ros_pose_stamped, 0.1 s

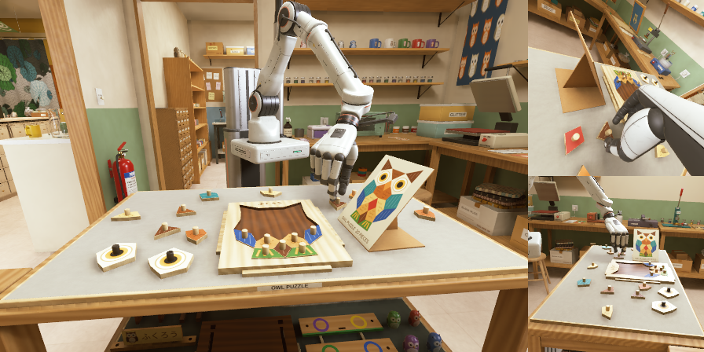R 619 -62 878, 0 0 -100, 35 -94 0, 19, tips 22 38 176, 22 94 178, 9 61 105, -14 57 94, -30 55 84. Base. Camera 1107 -564 1119, -85 45 -27, 48 88 -1
pose: {position: {x: 0.6193, y: -0.0620, z: 0.8781}, orientation: {x: 0.984, y: 0.177, z: -0.002, w: 0.002}}
gripper: {position: 0.0188}
thumb: {thumb_x: 0.0216, thumb_y: 0.0379, thumb_z: 0.1764}
index: {index_x: 0.0219, index_y: 0.0945, index_z: 0.1784}
middle: {middle_x: 0.0088, middle_y: 0.0615, middle_z: 0.1053}
ring: {ring_x: -0.0142, ring_y: 0.0572, ring_z: 0.0935}
little: {little_x: -0.0305, little_y: 0.0553, little_z: 0.0842}
base: {forward: 0.0000, left: 0.0000, turn_left: 0.000}

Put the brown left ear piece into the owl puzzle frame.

pose: {position: {x: 0.6207, y: -0.0625, z: 0.8672}, orientation: {x: 0.984, y: 0.177, z: -0.003, w: 0.002}}
gripper: {position: 0.0132}
thumb: {thumb_x: 0.0216, thumb_y: 0.0409, thumb_z: 0.1764}
index: {index_x: 0.0219, index_y: 0.0885, index_z: 0.1784}
middle: {middle_x: 0.0091, middle_y: 0.0616, middle_z: 0.1059}
ring: {ring_x: -0.0143, ring_y: 0.0571, ring_z: 0.0935}
little: {little_x: -0.0298, little_y: 0.0559, little_z: 0.0836}
base: {forward: -0.0001, left: 0.0000, turn_left: 0.000}
